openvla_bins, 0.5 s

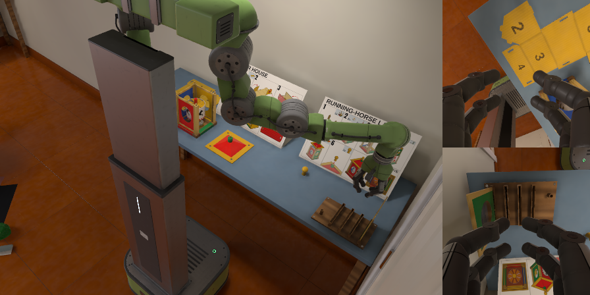R 506 145 1251, -6 72 69, -77 -48 43, 13, tips 19 -15 147, 18 15 147, -18 15 147, -18 -15 147. L -379 -416 1727, -4 74 67, 95 -19 26, 39, tips 18 28 146, 18 -27 147, -18 -27 147, -18 27 147. Base. Camera 1160, 4 -74 -68

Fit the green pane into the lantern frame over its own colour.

163 156 101 128 128 128 28 128 128 128 128 128 128 128 128 128 128 128 128 128 128 128 128 128 128 79 128 128 128 128 128 128 128 128 128 128 128 128 128 128 128
